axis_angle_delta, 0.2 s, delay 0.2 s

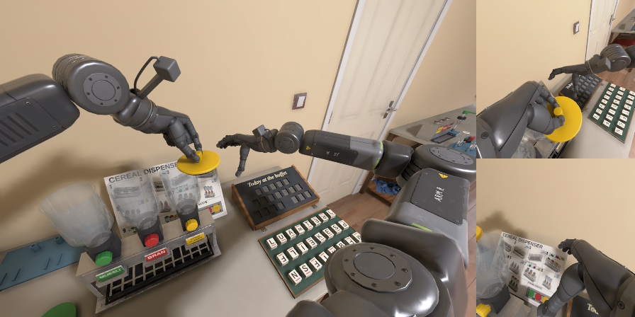R 463 -371 346, 35 49 -80, 94 -19 30, 96, tips 15 -22 117, 21 116 118, 4 116 119, -13 117 116, -28 112 97. L 395 -226 459, -30 -30 -91, -70 71 0, 7, tips 17 -31 124, 16 -61 125, 7 -45 62, -10 -43 56, -22 -41 51. Base. Head -41 32. Camera 63 -63 677, 63 -56 -54, -66 -75 1

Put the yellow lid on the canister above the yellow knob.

right position: 0.1 0.0 0.0; thumb: 0.0 0.0 0.0; index: 0.0 0.1 -0.1; middle: 0.0 0.1 0.0; ring: 0.0 0.0 0.0; little: 0.0 0.1 -0.1
left position: 7.1 2.6 -2.1; rotation: -0.03 -0.85 0.53 0.2; gripper: 0.0; thumb: 0.0 -1.0 -0.3; index: 0.1 1.0 -0.3; middle: 0.0 0.0 0.0; ring: 0.0 0.1 0.0; little: 0.0 0.0 0.0
base: 0.0 0.0 0.0
head: 0.1 0.0
